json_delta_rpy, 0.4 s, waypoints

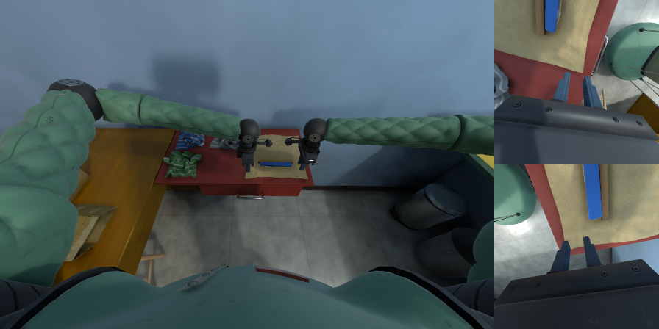R 603 -252 831, 2 0 -100, 100 -1 2, 26. L 592 -6 834, -1 1 -100, -100 2 1, 25. Base. Head 0 52. Camera 139 -3 1433, 61 0 -79, 0 -100 0

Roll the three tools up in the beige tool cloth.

{"right": {"position": {"x": -20.0, "y": -26.0, "z": -14.0}, "rotation": {"roll": 0.0, "pitch": 0.9, "yaw": 0.0}}, "left": {"position": {"x": -6.0, "y": -2.0, "z": -16.0}, "rotation": {"roll": 0.0, "pitch": -0.1, "yaw": 0.0}}, "base": {"forward": -0.3, "left": 0.5, "turn_left": 0.0}, "head": {"pan": 0.1, "tilt": -0.1}}
